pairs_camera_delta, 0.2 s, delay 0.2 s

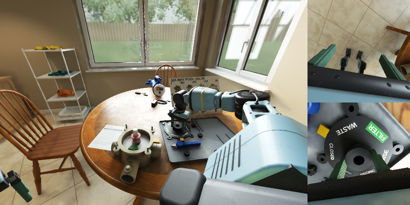R 151 156 758, -1 89 46, -84 -25 48, 58. L -350 256 251, 0 89 45, 56 -38 74, 110. Base. Head -56 27. Camera 1270, 0 -89 -45

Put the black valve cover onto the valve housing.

R: position x=-1 y=-38 z=-20 rotation rx=+0.0 ry=-0.7 rz=-0.3 grip=-10 | base forward=+0 left=+0 turn_left=+0.0 | head pan=+0.0 tilt=-0.1
